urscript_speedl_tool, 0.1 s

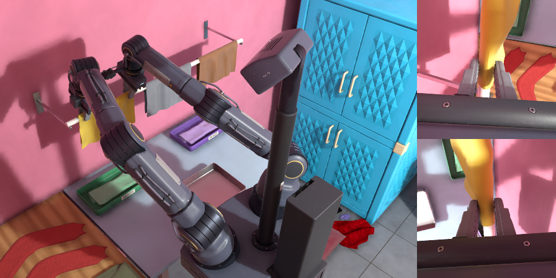R -275 859 1265, -23 94 25, -67 -34 66, 20. L -406 859 1133, -23 94 25, 67 34 -66, 20. Base. Camera 1351, 1 65 76, 100 -2 0

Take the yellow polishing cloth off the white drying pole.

speedl(in_tool([-0.002, -0.001, -0.006, 0.00, 0.00, 0.00]), a=5) # right
rq_move(230) # right
speedl(in_tool([-0.001, -0.001, -0.004, 0.00, 0.00, 0.00]), a=5) # left
rq_move(231) # left
set_base([0.000, 0.000, 0.00])
